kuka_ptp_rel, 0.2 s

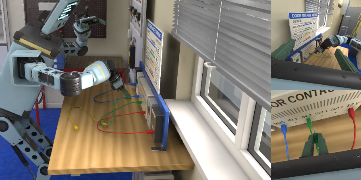R joints 115 52 -88 113 -122 75 64, 584 -241 106, 58 0 -81, 1 -100 1, 13. L joints 93 50 -14 132 -88 60 12, 403 139 444, 48 -87 -7, -87 -47 -15, 110. Torso joints 415. Base. Camera 422 -1914 764, 11 93 -35, 99 -11 4

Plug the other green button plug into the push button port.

R: PTP_REL {A1 -0.11, A2 -6.55, A3 -0.14, A4 0.09, A5 -1.60, A6 3.56, A7 5.74}
R: GRIP(0.0)
L: PTP_REL {A1 -0.08, A2 0.01, A3 -0.01, A4 0.02, A5 -0.02, A6 -0.04, A7 -0.02}
